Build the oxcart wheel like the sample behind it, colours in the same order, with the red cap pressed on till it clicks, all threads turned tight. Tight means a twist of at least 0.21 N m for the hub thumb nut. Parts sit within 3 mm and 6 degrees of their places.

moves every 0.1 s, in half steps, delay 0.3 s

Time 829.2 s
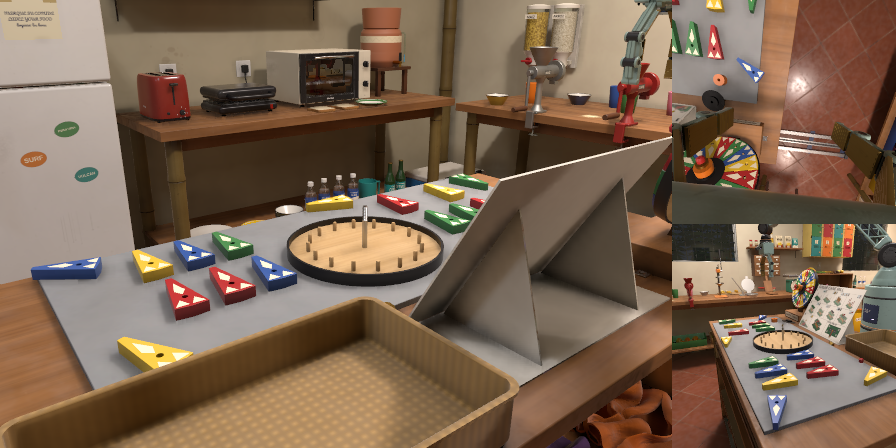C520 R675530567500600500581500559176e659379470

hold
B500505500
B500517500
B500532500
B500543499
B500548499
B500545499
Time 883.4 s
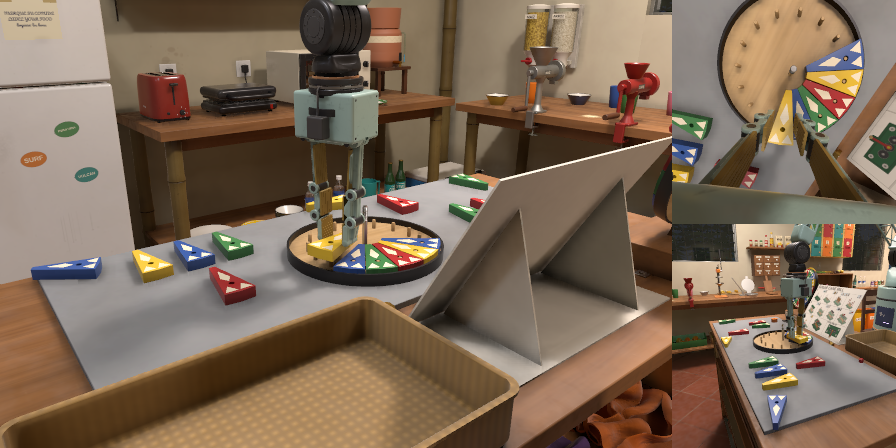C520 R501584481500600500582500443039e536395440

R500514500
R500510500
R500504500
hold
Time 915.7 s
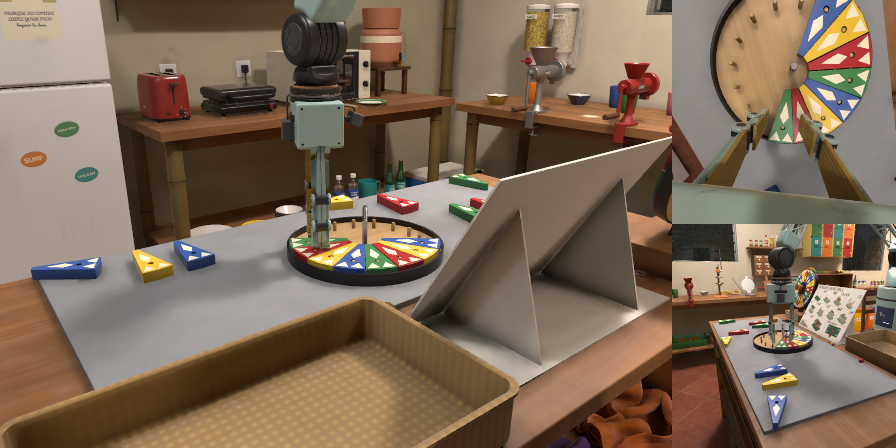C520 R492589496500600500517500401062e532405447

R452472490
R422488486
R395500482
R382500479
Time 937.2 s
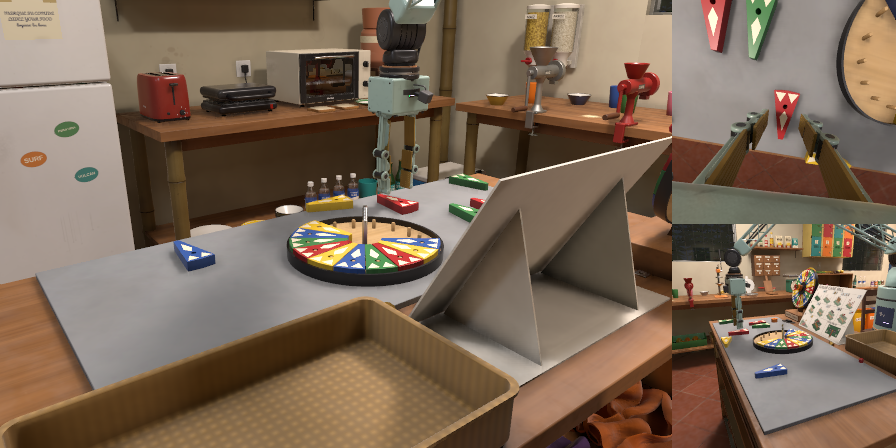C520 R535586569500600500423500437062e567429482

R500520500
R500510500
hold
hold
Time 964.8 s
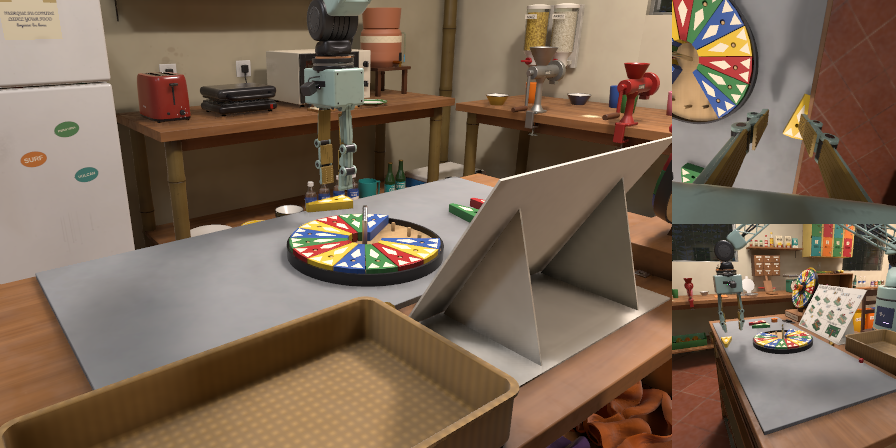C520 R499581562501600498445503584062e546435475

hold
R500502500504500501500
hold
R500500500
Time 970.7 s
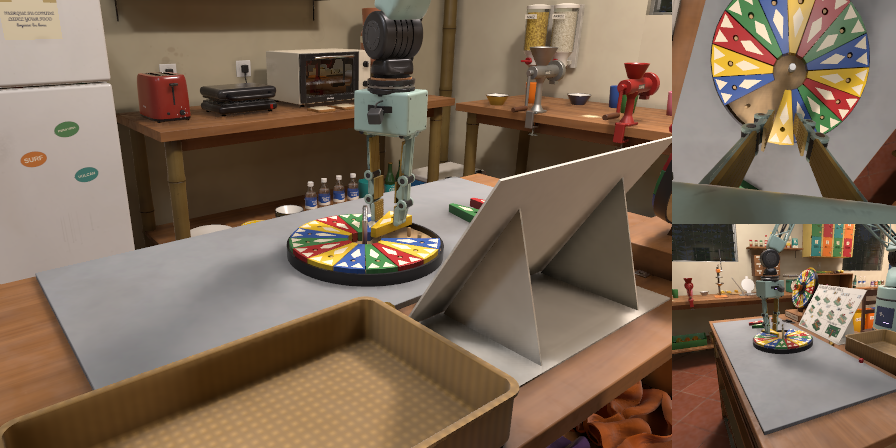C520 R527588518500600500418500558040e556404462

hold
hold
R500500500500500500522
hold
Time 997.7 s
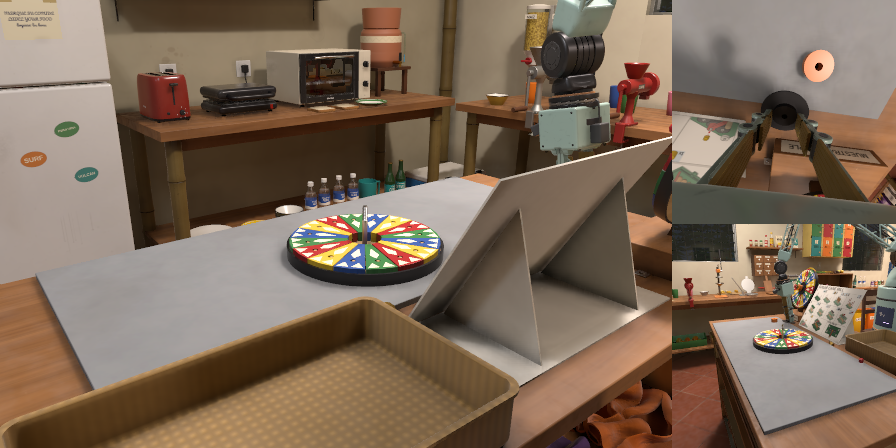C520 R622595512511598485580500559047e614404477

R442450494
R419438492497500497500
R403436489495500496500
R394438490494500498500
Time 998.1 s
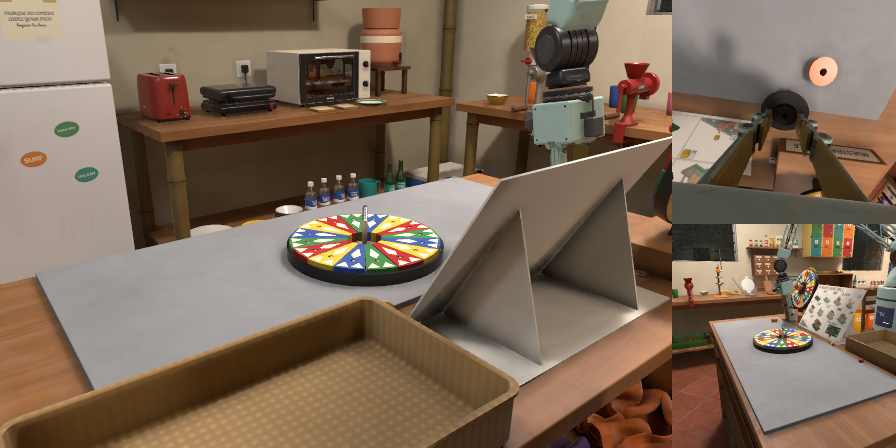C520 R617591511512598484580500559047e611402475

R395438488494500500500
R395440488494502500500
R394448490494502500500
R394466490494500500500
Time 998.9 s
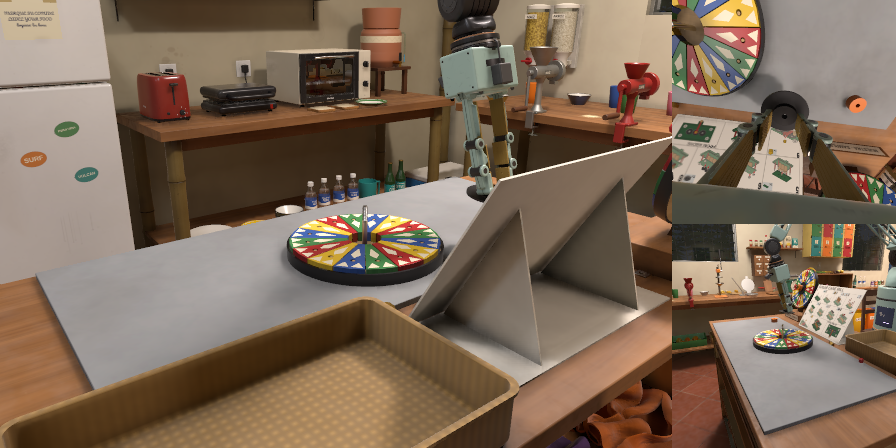C520 R573568506517596478580499559047e581390460

R395500488496502500500
R394500490496500500500
R395500488496500500500
R397500489496500500500
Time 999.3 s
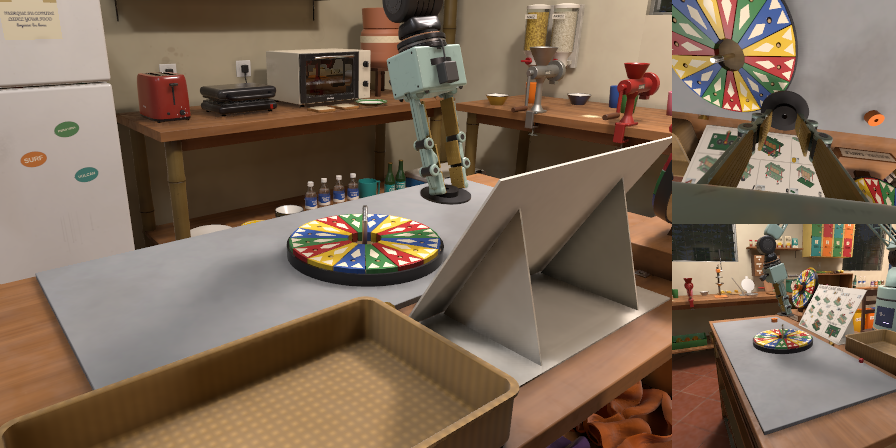C520 R550567504520595475581499559047e566394458

R399500490496500500500
R413500491496502500500
R431500494
R458502496499500502500
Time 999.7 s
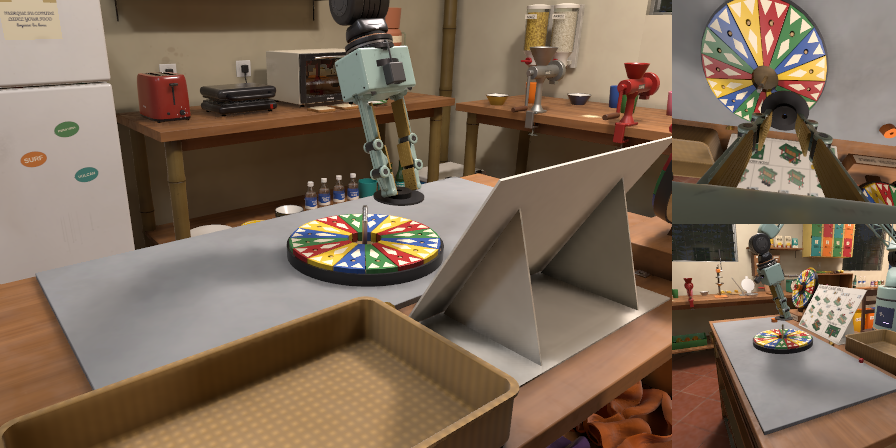C520 R527567501522593472580499560047e551401456

R479500498499500502500
hold
hold
hold
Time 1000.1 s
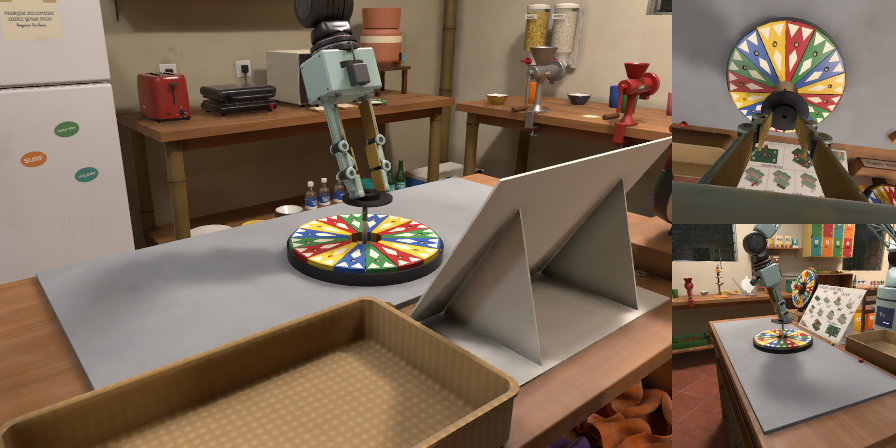C520 R514568499524593470580499560047e542406455

R499498502
hold
hold
R500500500
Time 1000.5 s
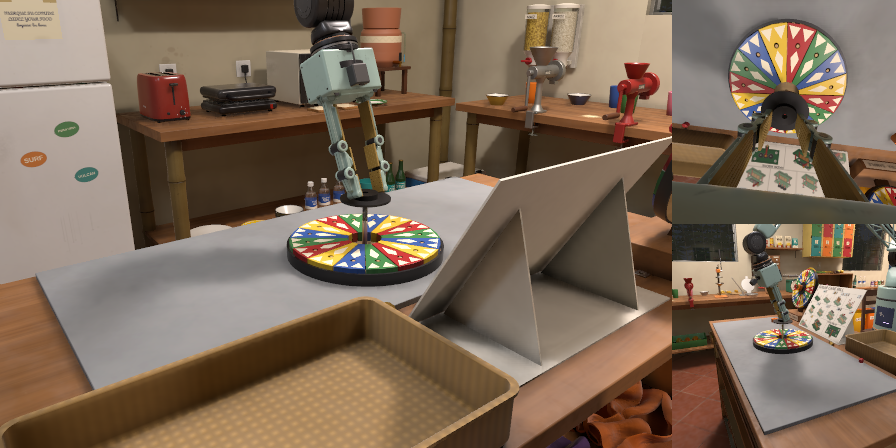C520 R514568500522593470581500559047e542407455

R500502500
R500508500
R501512503
R501514503
R500512500
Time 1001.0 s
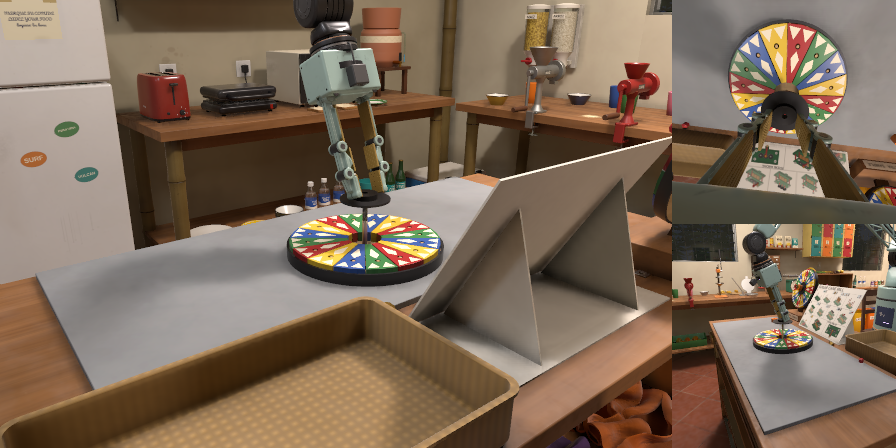C520 R514568500523593470580500559047e542407455

R498508499
R500504500
hold
hold
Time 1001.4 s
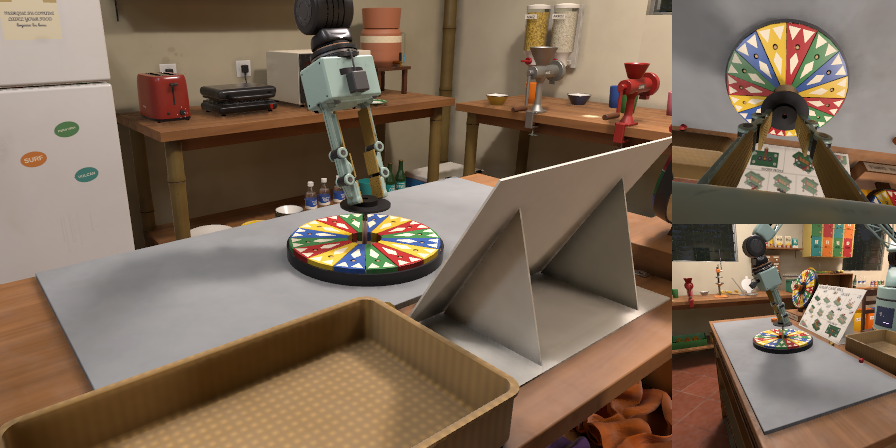C520 R514571500523593470581500559047e541409457

hold
R500500500
R500506500
R500518500
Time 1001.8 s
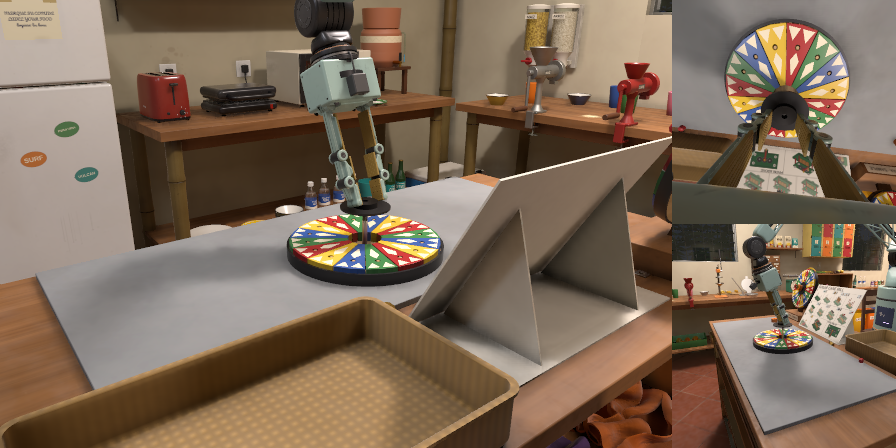C520 R514572500522593470580500559047e541409457

R500530500
R499540502
R499544502
R500542500
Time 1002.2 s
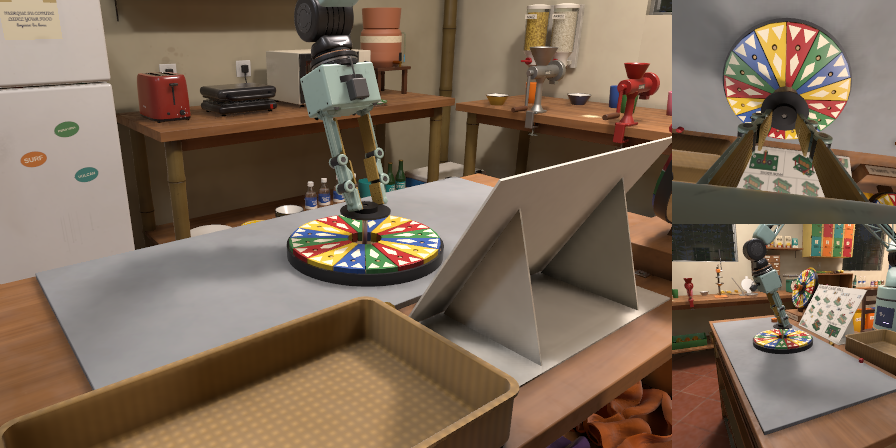C520 R514575500523593470580500559047e541411457

R500534500
R500522500
R500512500
hold
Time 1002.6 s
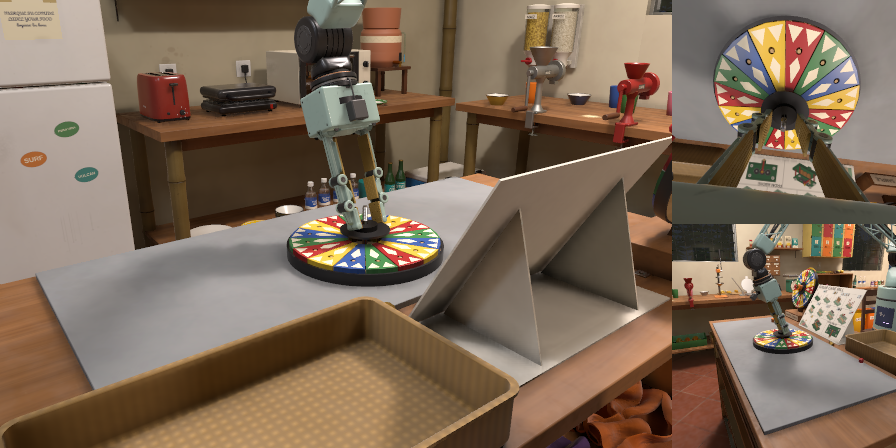C520 R514584500523592470580500559047e539417460

hold
hold
hold
R500500500500500500518
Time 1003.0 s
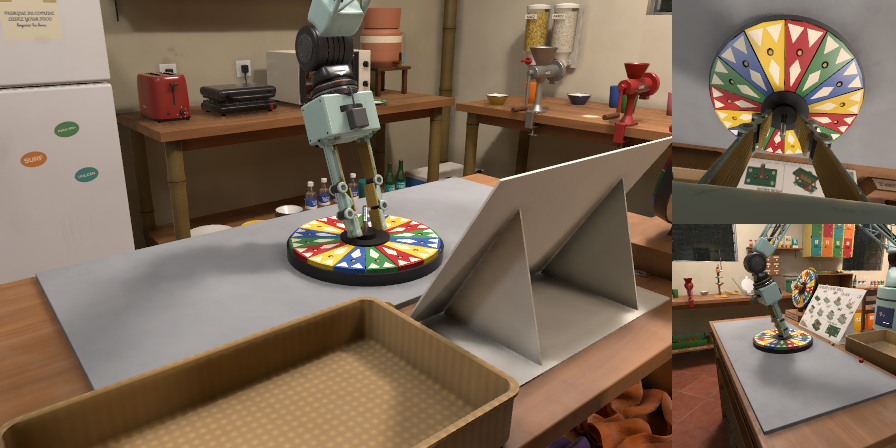C520 R514587500522593470580500559047e538419462

hold
hold
hold
R500498500
R500492500
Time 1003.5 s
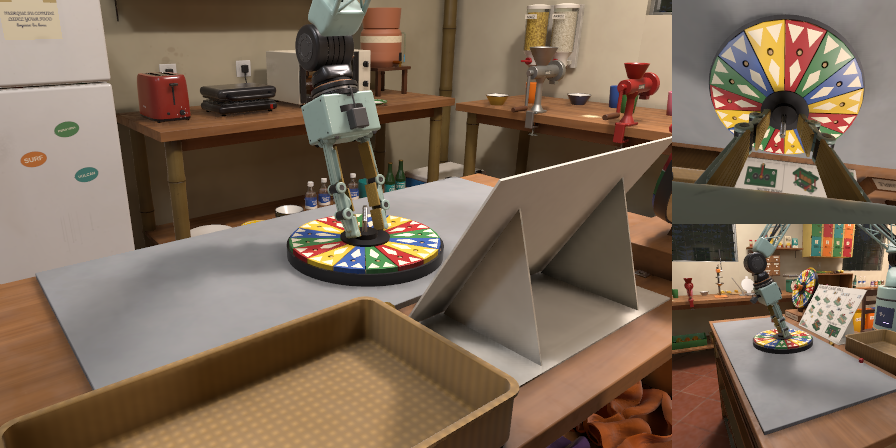C520 R514587500522593470581500559062e538419461

R500480500
R500456500503500503500
R504436501509500506500
R521434506518500514500
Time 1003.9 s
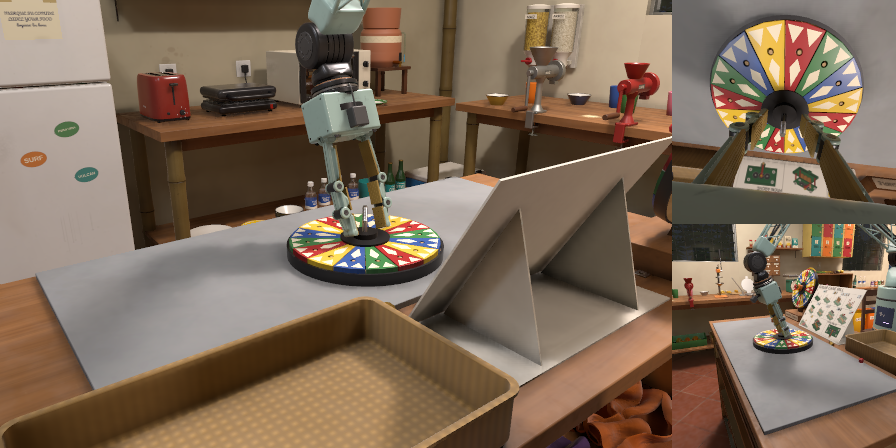C520 R514586500522593470580500559066e538418461

R541448516525500519500
R575468528528500522500
R598488539528500522500
R614498543523502518500
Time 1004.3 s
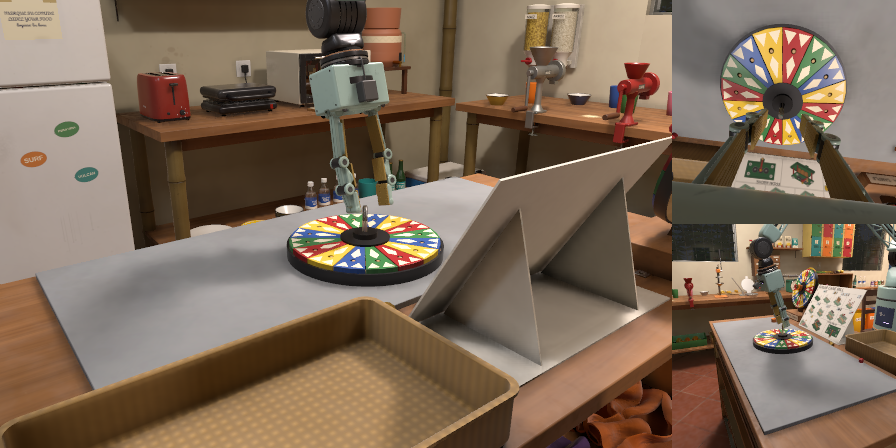C520 R517574501516597479580500560066e544405455

R620498546517502511500
R622498544
R622500544
R621500546
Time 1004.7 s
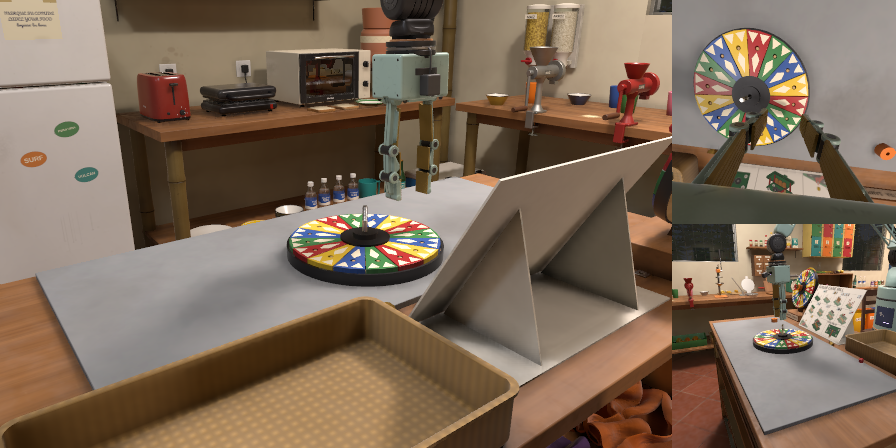C520 R539571509501600498581501559066e563389452

R622500544
R622500544
R621502546501500496500
R624506545
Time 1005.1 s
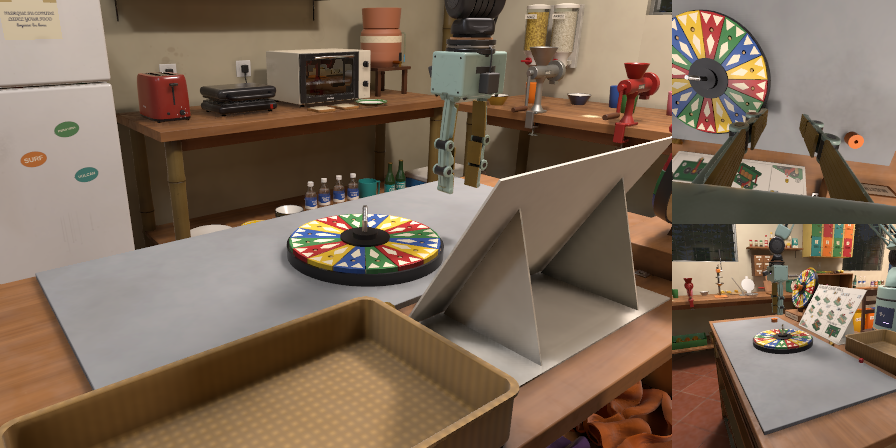C520 R565571519499600500581501559066e582387457

R622514544
R616532544
R607546540
R582552531
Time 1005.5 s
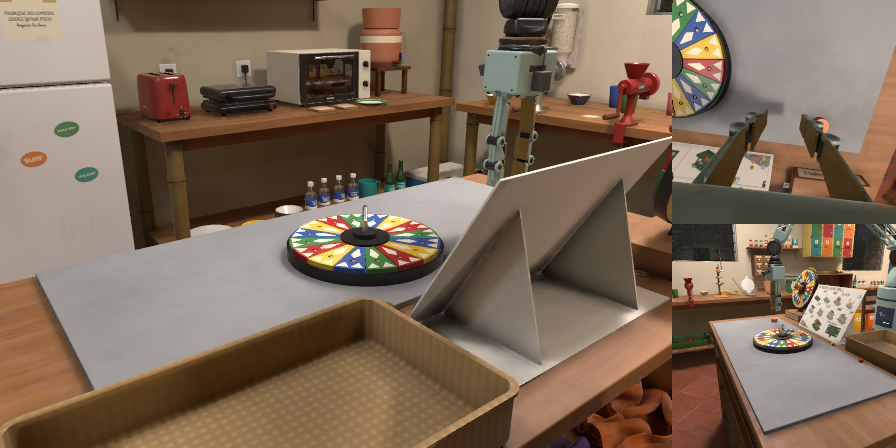C520 R592571529498600500581501559066e600388463

R555548520
R526534510
R509520504
R500508500
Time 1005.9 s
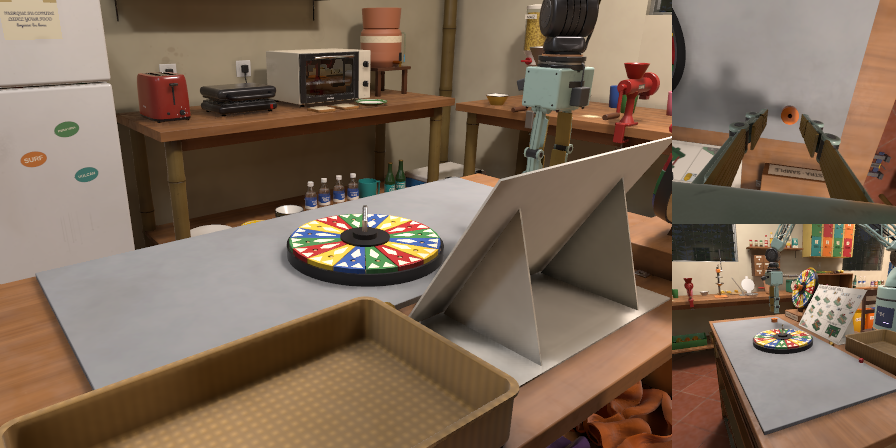C520 R613581537498600499581502559066e614396471

hold
hold
hold
R500506500
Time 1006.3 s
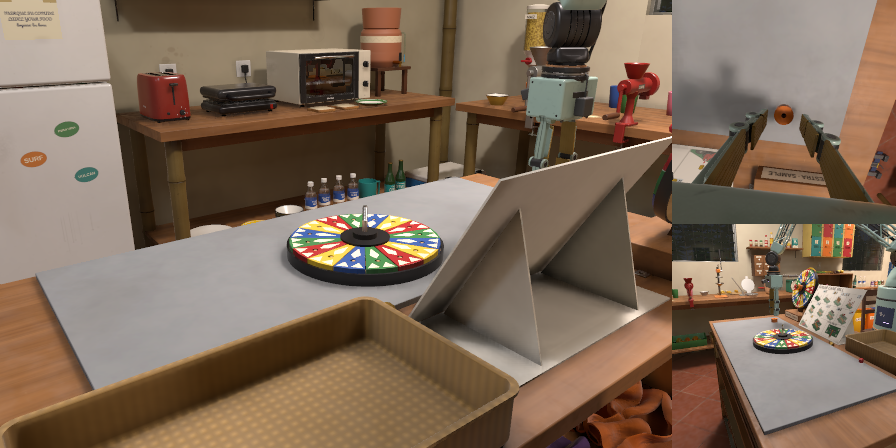C520 R615584537500600500581500559066e616400474

R500512500
R500522500
R500530500
R500536500
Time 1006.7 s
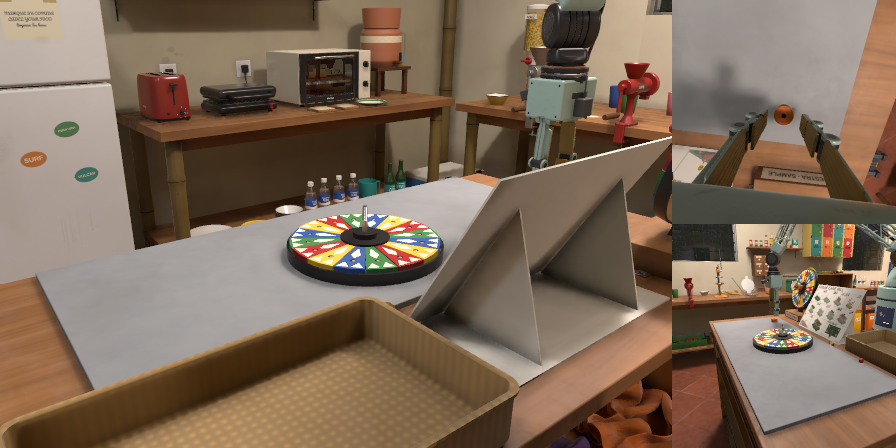C520 R615585537500600500581500559066e616400474

R500534500
R500526500
R500514500
hold
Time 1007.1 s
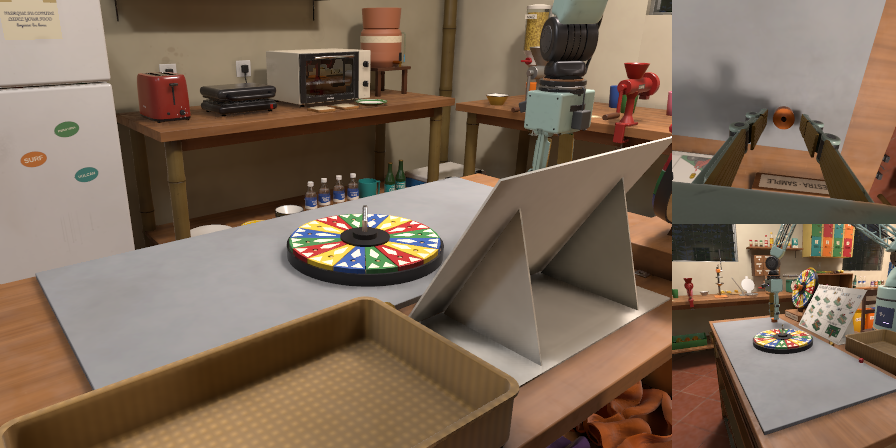C520 R615592537500600500581500559066e616405477

hold
hold
R500500500500500500464
hold
hold
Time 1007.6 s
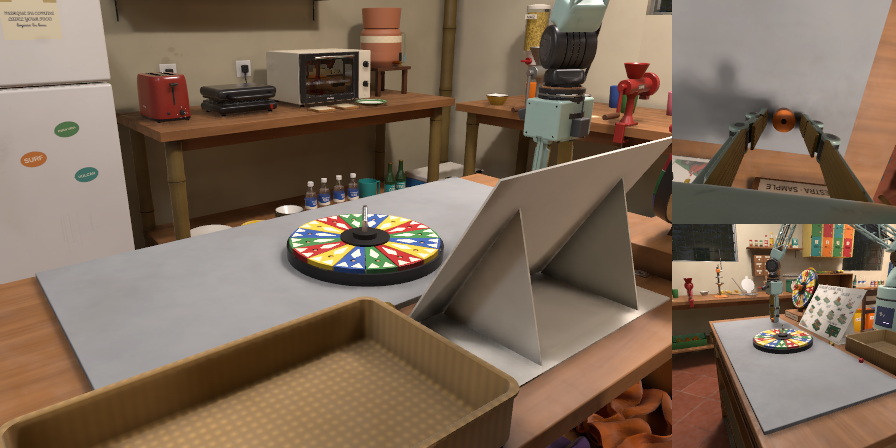C520 R615594537500600500581500559066e616407479

hold
hold
hold
hold
hold
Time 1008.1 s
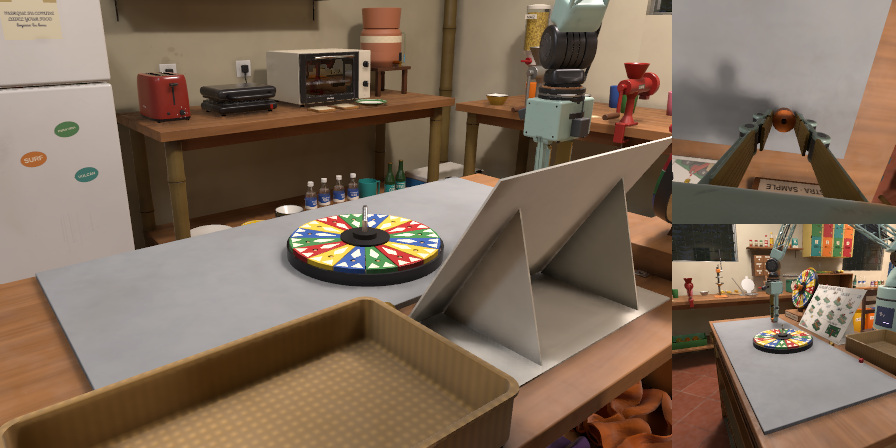C520 R615594537500600500581500559043e616407479

R500494500
R498484499
R494464498
R489446496
R468432487
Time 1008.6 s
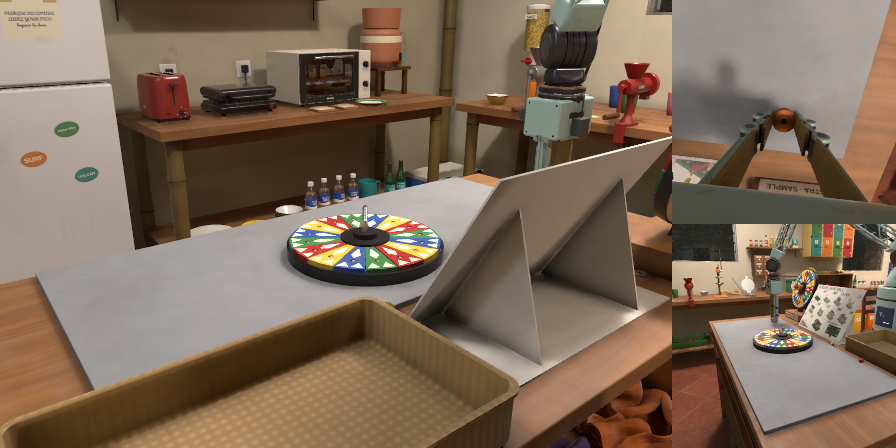C520 R615594537500600500581500559043e616407479

R445428480
R419428470
R405430464
R394442462
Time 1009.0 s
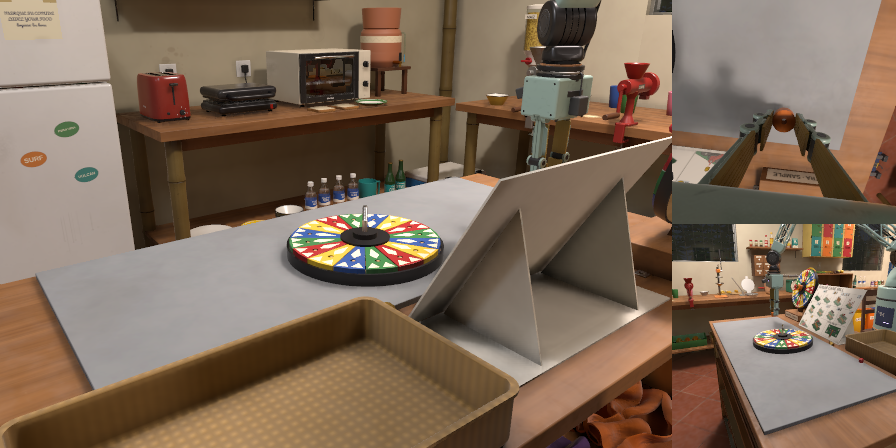C520 R610581535500600501581499559043e614399473

R393456461
R393476461
R392492459
R392502459
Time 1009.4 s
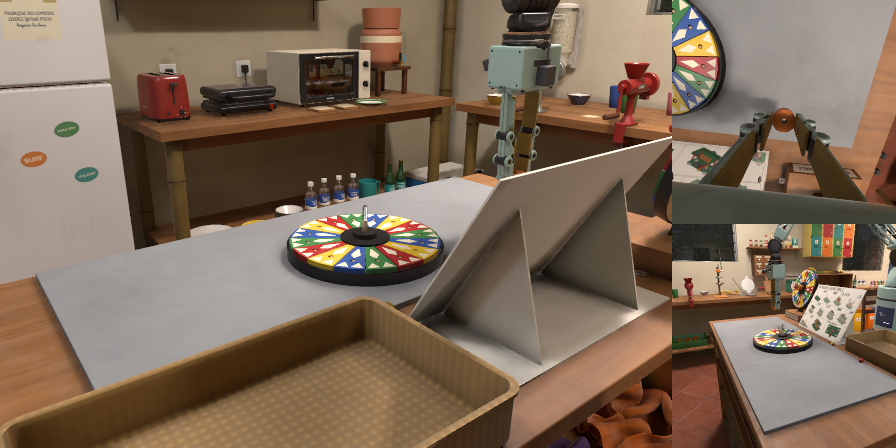C520 R589567528501600502581498559043e600386461

R392502459
R392500459
R391502461
R391502461
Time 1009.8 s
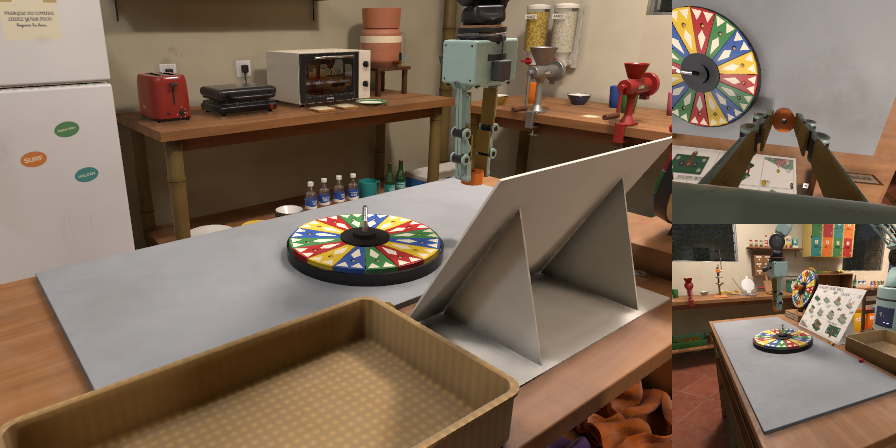C520 R565565519502600501581498559043e586383455

R391500461
R391500461
R394502462
R405502464
